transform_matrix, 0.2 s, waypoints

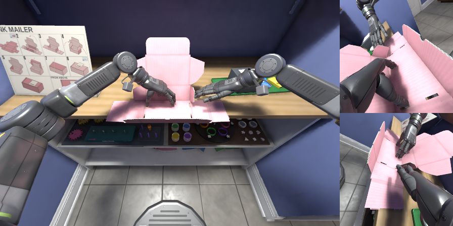R 542 -210 875, 0 0 -100, 34 94 0, 30, tips 55 104 74, 27 146 92, 4 153 101, -18 145 98, -40 123 85. L 558 45 865, 1 -3 -100, -5 100 -3, 96, tips 15 12 123, 24 -105 124, 7 -107 125, -10 -40 66, -21 -39 60. Base. Head 0 40. Camera 156 -1 1266, 65 0 -76, 0 -100 0
right matrix: -0.939 0.344 -0.002 0.542 0.344 0.939 0.001 -0.210 0.002 0.000 -1.000 0.875; gripper: 0.030; thumb: 0.055 0.104 0.074; index: 0.027 0.146 0.092; middle: 0.004 0.153 0.101; ring: -0.018 0.145 0.098; little: -0.040 0.123 0.085
left matrix: -0.999 -0.053 0.012 0.558 -0.053 0.998 -0.028 0.045 -0.010 -0.028 -1.000 0.865; gripper: 0.096; thumb: 0.015 0.012 0.123; index: 0.024 -0.105 0.124; middle: 0.007 -0.107 0.125; ring: -0.010 -0.040 0.066; little: -0.021 -0.039 0.060
base: 0.000 0.000 0.000
head: 0.002 0.698

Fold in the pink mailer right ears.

right matrix: -0.916 0.402 -0.003 0.520 0.402 0.916 0.001 -0.192 0.003 0.000 -1.000 0.880; gripper: 0.031; index: 0.028 0.147 0.090; middle: 0.004 0.154 0.101
left matrix: -0.999 -0.047 -0.002 0.556 -0.047 0.999 0.000 0.046 0.002 0.000 -1.000 0.857; gripper: 0.089; thumb: 0.015 0.010 0.123; index: 0.024 -0.106 0.124; middle: 0.008 -0.102 0.127; little: -0.020 -0.039 0.060
